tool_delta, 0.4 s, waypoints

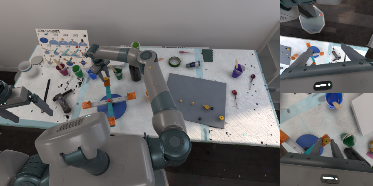R -308 967 709, 0 100 0, 60 0 80, 38. L -473 614 277, 0 100 0, -98 0 -18, 128. Base. Camera 1098, -6 86 51, 100 7 0

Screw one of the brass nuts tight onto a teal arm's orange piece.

R500500500500500498462 L500500500500500500500 B500500500
